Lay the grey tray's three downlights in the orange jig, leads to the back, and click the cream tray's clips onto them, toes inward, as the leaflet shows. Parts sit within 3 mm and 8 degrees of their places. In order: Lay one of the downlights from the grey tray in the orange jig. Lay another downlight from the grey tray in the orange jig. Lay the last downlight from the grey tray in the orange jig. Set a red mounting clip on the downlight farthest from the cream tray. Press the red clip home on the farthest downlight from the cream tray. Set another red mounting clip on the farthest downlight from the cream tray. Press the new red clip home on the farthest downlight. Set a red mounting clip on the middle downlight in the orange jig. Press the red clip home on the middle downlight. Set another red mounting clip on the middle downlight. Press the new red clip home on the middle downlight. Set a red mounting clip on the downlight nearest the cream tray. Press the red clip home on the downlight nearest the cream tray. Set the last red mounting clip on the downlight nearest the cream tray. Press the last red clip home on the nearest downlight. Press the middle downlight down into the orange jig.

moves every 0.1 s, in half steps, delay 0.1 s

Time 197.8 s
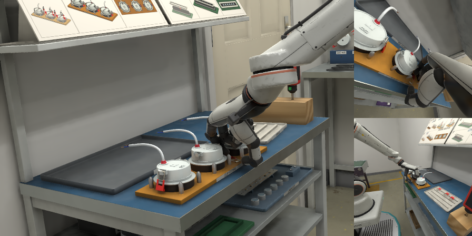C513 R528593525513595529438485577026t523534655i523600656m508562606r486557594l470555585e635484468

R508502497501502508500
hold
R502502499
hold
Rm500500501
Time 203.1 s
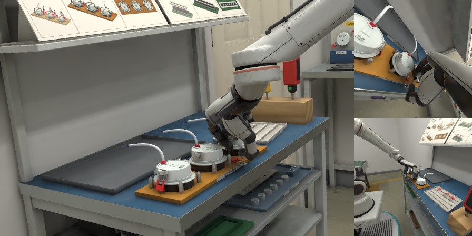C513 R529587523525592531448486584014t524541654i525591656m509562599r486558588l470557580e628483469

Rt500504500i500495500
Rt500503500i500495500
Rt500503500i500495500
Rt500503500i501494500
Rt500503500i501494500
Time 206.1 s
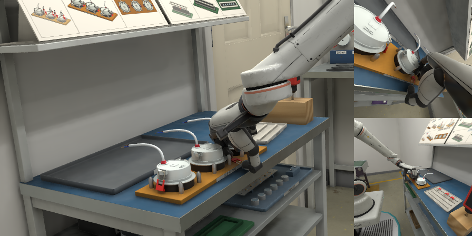C513 R529594522518592535449479583024t523535655i524598657m509562606r486557594l470556585e627483469

Rt501502500i500499500
Rt501506500i501495500
hold
Ri500495500
R502502499t500499499i500498499m500500499r500500499l500500499
Rt500501498i500497498m500500496r500500496l501500496
Rm500499495
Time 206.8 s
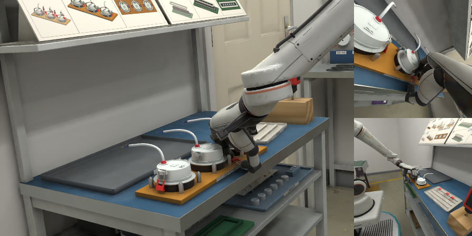C513 R529594522518592535449479583018t524538655i524595657m509562605r486557594l470556585e627483469

Rt500503499m500500495r500500496l501501496
Rm500500495r500500496l501501496
Rm500500496r500501496
Rm500501496l500501497
Rr499501498
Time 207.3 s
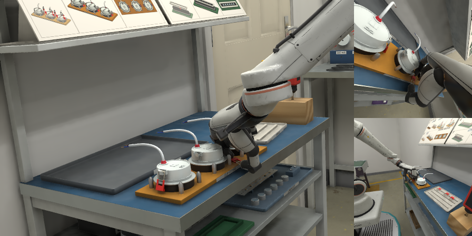C513 R529594522518592535449479583018t524538654i524595656m509561597r487557586l470557578e627483469

R502498499
R502496499m500500499r499502498
R502496499
R504496499t500502500i500498500
R504492499m500500501r500500501
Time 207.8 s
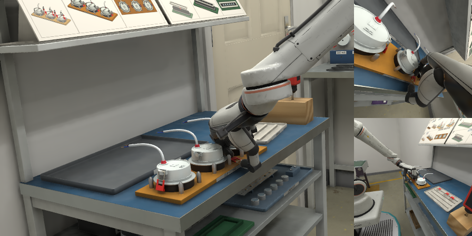C513 R529593522518592535449479583019t524538654i524595656m509563594r486559584l470558576e627483469

R502488499m500500502l500500501
R500482500i500497499
R501480502r500500501
R499476504
R500474506
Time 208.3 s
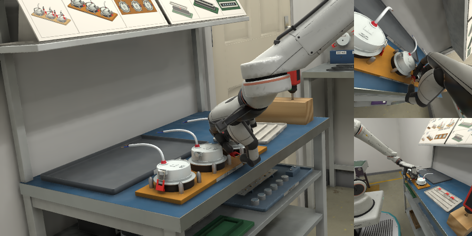C513 R529589523518592535449479583019t524538654i524594657m509562596r486559585l469558577e630483469

R500472506
R499472504
R499482503
R501494502
hold
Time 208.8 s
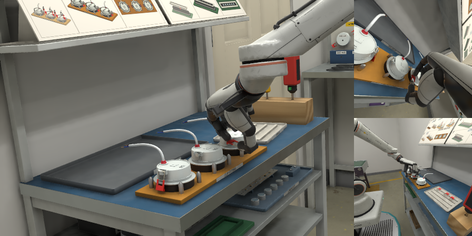C513 R528583524518592535449479583019t524538654i524594657m509562596r486559585l469558577e633483469

hold
R513490513497496499500
R525478532492492496500
R538468557484486495500
R544466574479482494500
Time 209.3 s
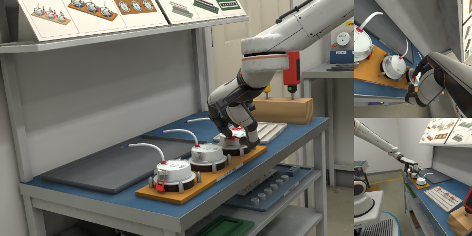C513 R530581527519593533446482582019t524538655i524594657m509562596r486559585l469558577e637484468

R543476583482478496500
R537492585483476499500
R532506582486478503500t500503500l501500500
R524514578491480505500i500496499m500500499r500500499
R521524575493480504500l501500499
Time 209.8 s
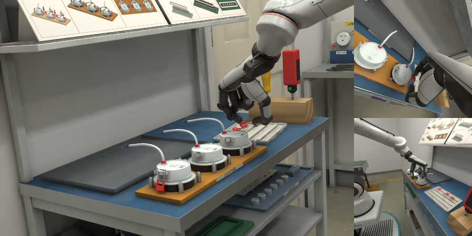C513 R540577547517597518430499571018t524538655i524594657m509562596r486559585l469558577e640485459

R520530571496482506500t500503499
R520532571498484507500
R521534569500484506500
R520536565499484504500
R519538563502486506500
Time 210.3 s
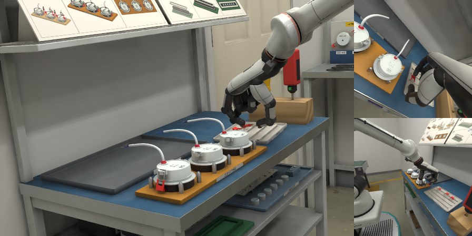C513 R544584566511598515418500558018t524539655i524594657m509562595r486559584l470557576e629483463

R513536546501490504500
R510532524
R504522507
hold
R501502497503500501500t500502499i500497498
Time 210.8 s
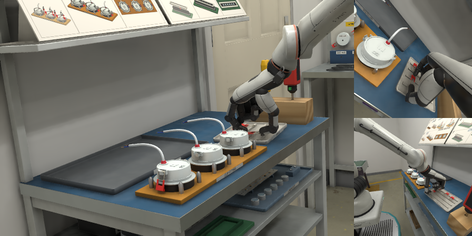C513 R546592577507599515414498551018t524539655i524594657m509562595r486559584l470557576e622483472

hold
Rm500500501r500500501l500500501
hold
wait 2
R501502497
hold
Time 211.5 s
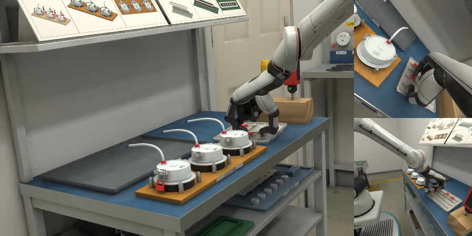C513 R546593576507598516414497551018t524538655i524594656m509562596r486559585l469557577e623483472

R502502499
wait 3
R502504499
hold
R504506499
R504506499
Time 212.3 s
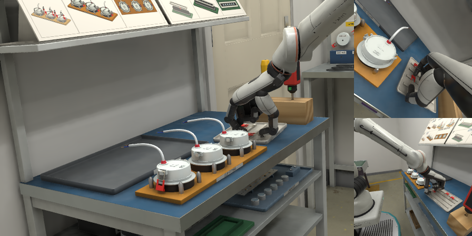C513 R546593576507598516414497551018t524538655i524594656m509562596r486559585l469557577e622483472

R504506499
R502500499
hold
hold
hold
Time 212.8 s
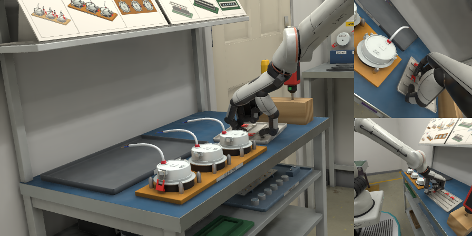C513 R546593576507598516414497551018t524538654i524594656m509562596r486559585l469557577e622483472

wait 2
Rt500501500i500498500
Rt500501500i500499500
Rt500499500i500501500
Rt500498500i500502500
Rt500497500i500503500
R501502497t499496500i499505500m500500503r500499503l500499502
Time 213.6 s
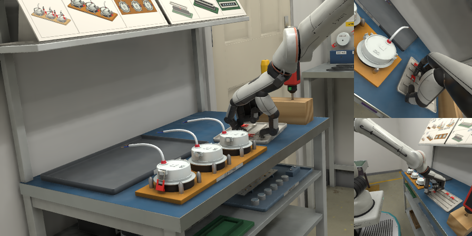C513 R546593576507598516414497551021t524537655i524596657m509562596r486559585l469557577e622483472

hold
Rt500497500m500500503
Rl501500501
Rr500500501l501500501
Rm500499503r500500503l501500502
Rt500501500m500499504l500500502
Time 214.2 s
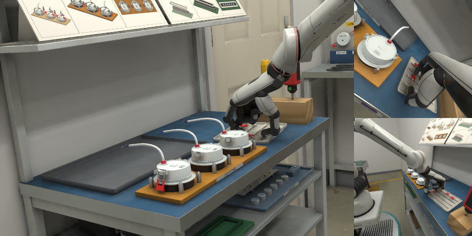C513 R546594576507598516414497551027t523532654i523600657m509562600r486558589l469556580e622483472

Rm500500504r500500503l500500502
Rr500500503l500500502
Rm500500502
R504496499m500500501l501499502
R504486499500498500500
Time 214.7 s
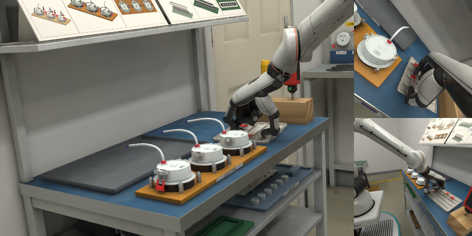C513 R546594576507598516414497551026t524533654i523600657m509562605r486558593l469556583e622483472

R502478499497492499500t501506500i501495500
R498482501497482497500
R494492502494474496500i501495500
R492496503492468494500t500502500i500495500
R492496503492466494500t500502500
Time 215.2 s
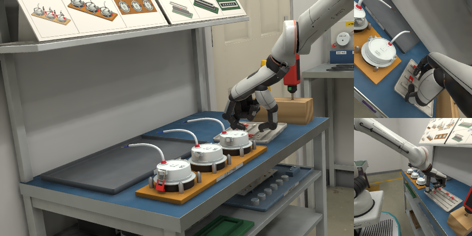C513 R545590576507599515408500540018t524539654i524595657m509562605r486558594l470555585e622483474

R495498504492464494500t500502500
R497498503492464496500t499498500i500499499
R496498501493464498500t500500499i501496498m500500498r500500498l500500498
R498498501491464499500t500502500i500499500m500500501r500499500l500501500
R501500502491464499500t500502500i500498500m500500499r500500499l500500499
